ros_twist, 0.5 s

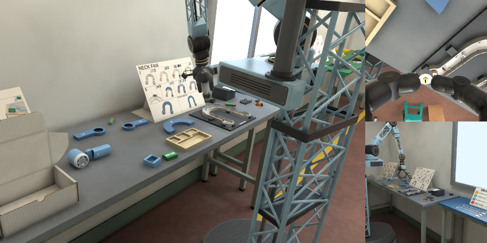R 439 21 153, -8 -24 -97, 79 -60 8, 12, tips 0 -19 158, 30 113 166, 0 16 160, -30 113 166. Base. Camera -572 961 626, 72 -57 -40, -59 -80 7

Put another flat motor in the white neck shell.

twist: {linear: {x: -0.003, y: -0.258, z: -0.035}, angular: {x: 0.00, y: 0.00, z: -1.62}}
gripper: {position: 0.000}
thumb: {thumb_x: 0.000, thumb_y: 0.000, thumb_z: 0.000}
index: {index_x: 0.000, index_y: 0.000, index_z: 0.000}
middle: {middle_x: 0.000, middle_y: 0.000, middle_z: 0.000}
ring: {ring_x: 0.000, ring_y: 0.000, ring_z: 0.000}
cmd_vel: {linear: {x: 0.000, y: 0.000}, angular: {z: 0.000}}
